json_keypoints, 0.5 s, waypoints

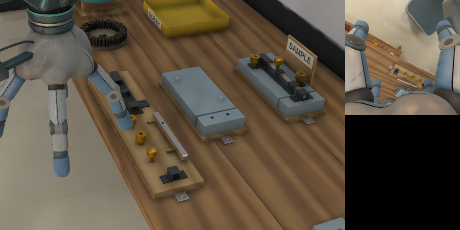R 361 -137 239, 0 0 -100, 0 100 0, 160, tips 0 -93 158, 93 0 158, 0 93 158, -93 0 158. Base. Camera 395 -836 730, 15 81 -57, 99 -16 3
{"arm": {"points": [361.3, -137.5, 358.5, 361.2, -227.6, 238.5, 361.3, -47.2, 238.6], "thumb": [0.0, -93.3, 157.6], "index": [93.1, 0.0, 157.6], "middle": [0.0, 93.1, 157.6], "ring": [-93.1, 0.0, 157.6]}, "base": [0.0, 0.0, 0.000]}

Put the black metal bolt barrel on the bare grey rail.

{"base": [29.9, 0.0, 0.000]}
